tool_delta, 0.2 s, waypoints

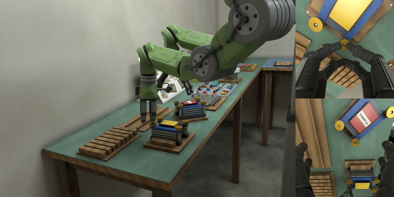R 99 314 1165, 0 100 0, 86 0 -50, 126, tips 18 -80 143, 18 80 143, -18 80 143, -18 -80 143. L -26 364 946, -9 100 0, 10 1 -100, 8, tips 19 10 147, 18 -14 147, -18 -5 145, -18 5 145. Base. Camera 464, -2 28 96, 100 7 0

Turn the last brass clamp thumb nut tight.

R500499500500500500500t500500500i500500500m500499500r500500501 L501500508500499513492t500471483i500541474m500533476r500466476 B500500500
